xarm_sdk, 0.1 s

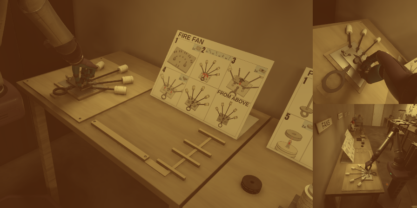R 416 -22 57, -5 6 -100, 96 28 -3, 8, tips 15 33 124, 24 56 125, 7 57 125, -10 43 56, -22 42 51. Base. Camera -189 -896 612, 67 52 -53, 65 -76 7
arm.set_servo_cartesian([415.8, -21.5, 57.1, -178.3, -3.9, 106.2])
arm.set_gripper_position(75)
arm.move_thumb(14.6, 33.5, 123.8)
arm.move_index(23.6, 56.4, 125.4)
arm.move_middle(6.5, 57.4, 125.1)
arm.move_ring(-9.8, 43.2, 56.1)
arm.move_little(-21.6, 41.9, 50.9)
base.move(0.0, 0.0, 0.0)

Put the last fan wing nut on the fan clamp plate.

arm.set_servo_cartesian([415.8, -22.0, 52.6, -178.3, -3.9, 106.1])
arm.set_gripper_position(0)
arm.move_thumb(14.7, 43.4, 120.8)
arm.move_index(22.5, 51.8, 123.3)
arm.move_middle(5.8, 51.7, 122.7)
arm.move_ring(-9.9, 42.9, 56.5)
arm.move_little(-21.3, 41.5, 50.9)
base.move(0.0, -0.1, 0.0)
